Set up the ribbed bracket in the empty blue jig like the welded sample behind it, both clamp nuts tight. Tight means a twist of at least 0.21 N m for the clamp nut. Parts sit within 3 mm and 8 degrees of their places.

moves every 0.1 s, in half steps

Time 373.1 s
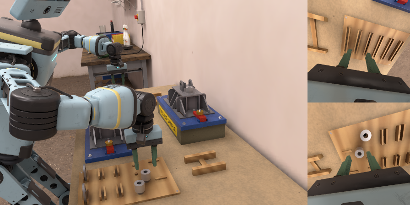C519 R487619435499600499403499476047e436546380 L444603626500600499403500476043e374534654

hold
hold
hold
R499510502
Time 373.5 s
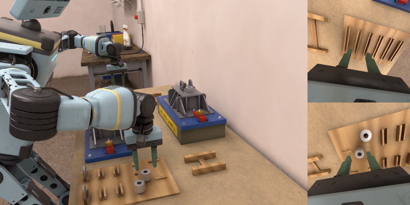C519 R487620435500600499403500476047e436546380 L444603626500600500403500476043e374534654

R496522502
R496534502
R497538500
R498532499
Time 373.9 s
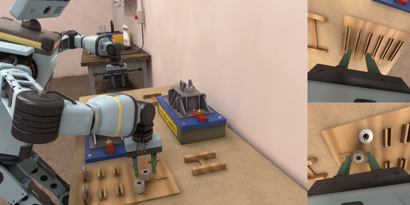C519 R486628436499600499403499476047e437548381 L444603626500600500403500476043e374534654

R501520498
R500510500
hold
hold
